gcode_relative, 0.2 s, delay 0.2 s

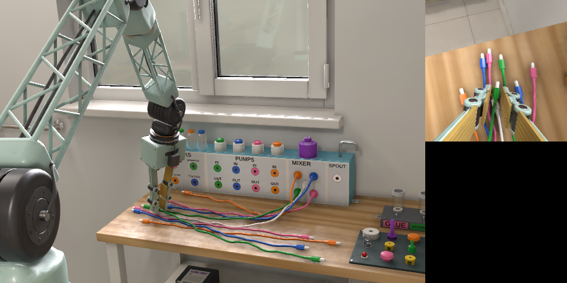R 918 228 37, 9 22 -97, 92 -40 0, 22. Camera -576 -621 761, 88 38 -29, 38 -92 -6

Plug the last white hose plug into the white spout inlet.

G91 G1 X0.0 Y0.0 Z0.0 A0.0 B0.0 C0.0 S0.3
